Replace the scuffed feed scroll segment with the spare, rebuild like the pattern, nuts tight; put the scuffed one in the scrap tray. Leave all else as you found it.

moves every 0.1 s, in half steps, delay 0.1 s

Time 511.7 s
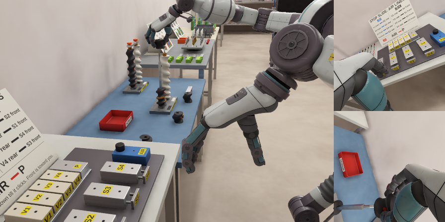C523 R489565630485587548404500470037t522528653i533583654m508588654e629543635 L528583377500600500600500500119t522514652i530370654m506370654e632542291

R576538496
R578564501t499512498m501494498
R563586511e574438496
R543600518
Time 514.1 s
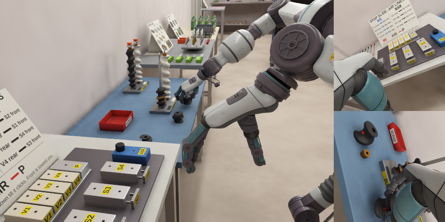C523 R522653643482586548406499467037t521529653i533583654m509589654e646535636 L528583377500600500600500500119t522514652i530370654m506370654e631543291

R500522500
hold
Rt502511498m500492498
hold
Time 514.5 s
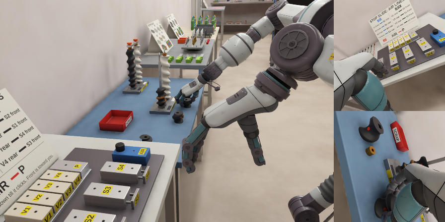C523 R522657643481586548406498467037t520529653i533583654m509589654e644538636 L528583377500600500600500500119t522514652i530370654m506370654e631543291

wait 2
Rt501506499i500497499m500496499
Rt499500500i500499500m500499500
Rt500499500i500501500m500501500
hold
Rt500499500i500501500m500501500
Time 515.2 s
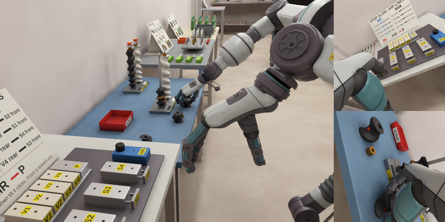C523 R522657643481586548406498467040t520527653i534584654m509591654e644538636 L528583377500600500600500500119t522514652i530370654m506370654e631543291

Ri500502500m500501500
Rt500495500i500506500m500505500
Rt501490500i500513500m500509500
Rt501487500i500514500m500511500
Rt501491500i500511500
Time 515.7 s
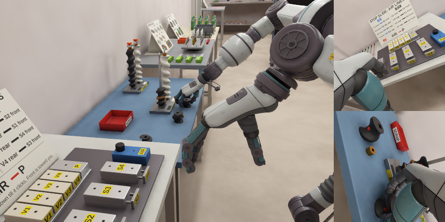C523 R522657643481586548406498467055t520520653i534594655m509598655e644538636 L528583377500600500600500500119t522514652i530370654m506370654e631543291

Ri500506500m500503500
hold
hold
hold
R504496489
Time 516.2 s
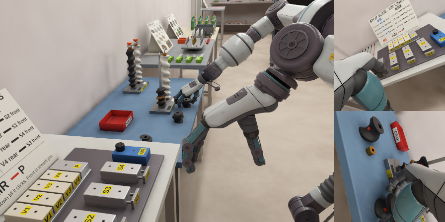C523 R522657643481586548406498467068t521513653i534602655m509603655e644538636 L528583377500600500600500500119t522514652i530370654m506370654e631543291

R512490472
R518474453
R523454437
R508438431
